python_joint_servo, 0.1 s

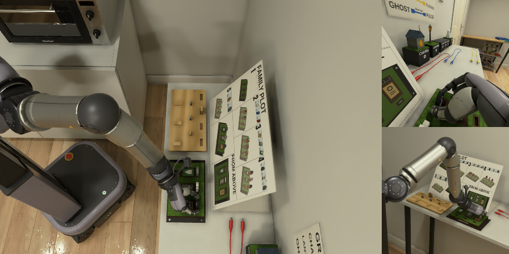R joints 148 49 -47 110 43 44 42, 241 -626 44, 44 -50 -75, -76 -65 -1, 21, tips 13 16 104, 13 62 106, 5 37 55, -9 35 50. Torso joints 761. Base. Camera 65 -764 1065, 32 30 -90, 68 -74 0
arm.servo_j([2.580, 0.856, -0.822, 1.915, 0.754, 0.762, 0.737])
arm.gripper.move(0.021)
arm.move_thumb(0.013, 0.016, 0.104)
arm.move_index(0.013, 0.062, 0.106)
arm.move_middle(0.005, 0.037, 0.055)
arm.move_ring(-0.009, 0.035, 0.050)
torso.move(0.761)
base.move(0.000, 0.000, 0.000)

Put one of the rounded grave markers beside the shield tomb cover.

arm.servo_j([2.612, 0.791, -0.849, 1.979, 0.788, 0.739, 0.724])
arm.gripper.move(0.013)
arm.move_thumb(0.013, 0.022, 0.104)
arm.move_index(0.013, 0.056, 0.105)
arm.move_middle(0.005, 0.036, 0.062)
arm.move_ring(-0.009, 0.034, 0.056)
